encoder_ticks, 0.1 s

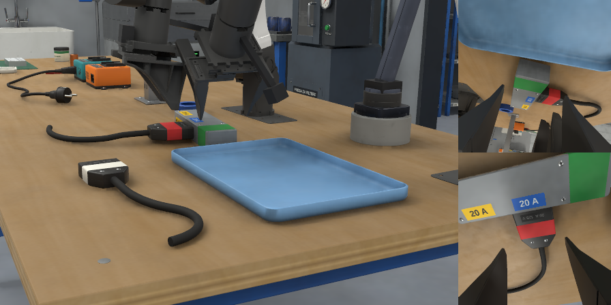R joints 26 8 107 60 96 35, 317 -167 71, 12 -5 -99, 17 99 -3, 75. L joints 51 14 103 37 65 -39, 281 -42 69, -8 -57 -82, 99 -11 -2, 75. Camera 747 798 243, -48 -84 -24, -87 49 0
2340,2135,3265,2733,3136,2447,75,2624,2213,3223,2464,2789,1601,75

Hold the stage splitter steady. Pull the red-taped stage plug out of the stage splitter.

2341,2132,3269,2730,3136,2447,75,2624,2213,3223,2464,2789,1601,75
